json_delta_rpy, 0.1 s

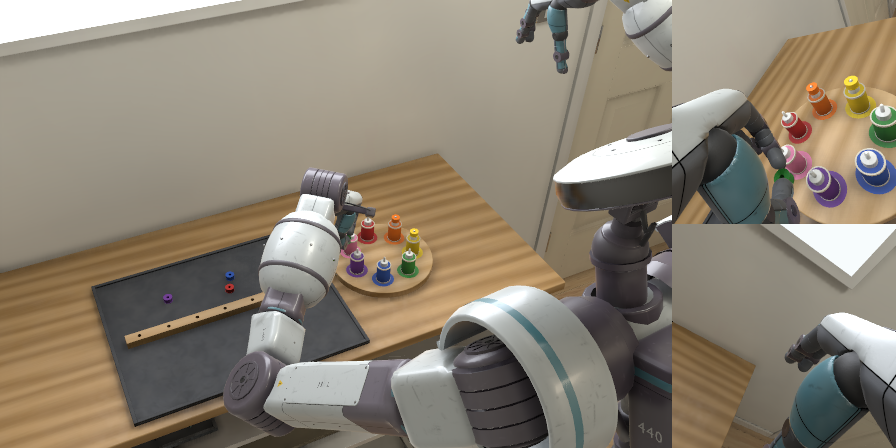R 695 -401 531, 0 0 -100, 99 -14 0, 119, tips 21 -14 152, 30 130 154, 6 130 155. L 783 16 114, 0 1 -100, -71 70 0, 5, tips 24 -39 134, 27 -73 136, 9 -55 81. Camera -356 694 1272, 66 -38 -64, -49 -87 1

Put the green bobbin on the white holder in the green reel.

{"right": {"position": {"x": 0.0, "y": 0.1, "z": 0.0}}, "left": {"position": {"x": -12.6, "y": -20.3, "z": 0.2}, "rotation": {"roll": -0.2, "pitch": 0.1, "yaw": -0.7}, "grip": 0.00}}
